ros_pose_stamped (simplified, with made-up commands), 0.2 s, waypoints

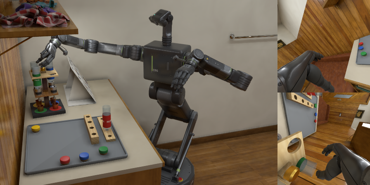R 614 -542 1161, 75 -40 -53, 45 89 -2, 61, tips 15 9 124, 24 84 125, 6 85 126, -10 40 66, -21 39 59. L 497 288 1136, 50 0 -87, -87 0 -50, 96, tips 15 12 123, 21 -106 124, 4 -106 125, -13 -107 122, -28 -104 102. Base. Camera 1766 796 1665, -80 -46 -38, -50 86 1
right_pose: {position: {x: 0.6136, y: -0.5419, z: 1.1606}, orientation: {x: 0.197, y: 0.851, z: -0.123, w: 0.471}}
right_gripper: {position: 0.0611}
right_thumb: {thumb_x: 0.0153, thumb_y: 0.0088, thumb_z: 0.1243}
right_index: {index_x: 0.0237, index_y: 0.0845, index_z: 0.1255}
right_middle: {middle_x: 0.0062, middle_y: 0.0851, middle_z: 0.1255}
right_ring: {ring_x: -0.0098, ring_y: 0.0402, ring_z: 0.0656}
right_little: {little_x: -0.0213, little_y: 0.0387, little_z: 0.0592}
left_pose: {position: {x: 0.4972, y: 0.2879, z: 1.1361}, orientation: {x: -0.684, y: 0.683, z: -0.181, w: 0.182}}
left_gripper: {position: 0.0960}
left_thumb: {thumb_x: 0.0151, thumb_y: 0.0120, thumb_z: 0.1231}
left_index: {index_x: 0.0211, index_y: -0.1057, index_z: 0.1242}
left_middle: {middle_x: 0.0040, middle_y: -0.1062, middle_z: 0.1253}
left_ring: {ring_x: -0.0125, ring_y: -0.1069, ring_z: 0.1215}
left_little: {little_x: -0.0281, little_y: -0.1044, little_z: 0.1022}
base: {forward: 0.0000, left: 0.0000, turn_left: 0.000}

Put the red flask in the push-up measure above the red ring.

right_pose: {position: {x: 0.6116, y: -0.4839, z: 1.1630}, orientation: {x: 0.202, y: 0.850, z: -0.125, w: 0.470}}
right_gripper: {position: 0.0616}
right_thumb: {thumb_x: 0.0153, thumb_y: 0.0089, thumb_z: 0.1244}
right_index: {index_x: 0.0236, index_y: 0.0850, index_z: 0.1254}
right_middle: {middle_x: 0.0062, middle_y: 0.0853, middle_z: 0.1256}
right_ring: {ring_x: -0.0099, ring_y: 0.0403, ring_z: 0.0655}
right_little: {little_x: -0.0213, little_y: 0.0388, little_z: 0.0591}
left_pose: {position: {x: 0.4970, y: 0.2884, z: 1.1358}, orientation: {x: -0.683, y: 0.683, z: -0.181, w: 0.182}}
base: {forward: -0.0002, left: 0.0001, turn_left: 0.000}
